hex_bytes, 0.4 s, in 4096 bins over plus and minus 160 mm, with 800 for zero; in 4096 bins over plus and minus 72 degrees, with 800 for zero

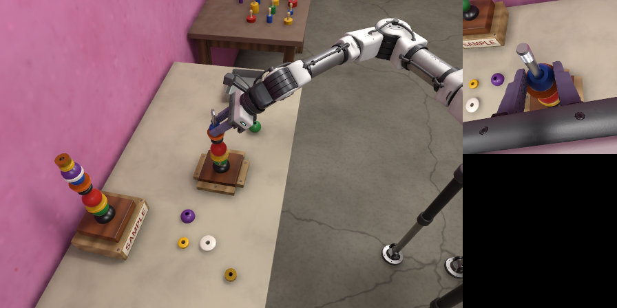R -89 657 625, -76 64 4, 5 1 100, 34. Base. Camera 1612, -5 78 62, 100 7 0

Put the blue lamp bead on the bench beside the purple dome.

9D57EF674800800800C4E800800800
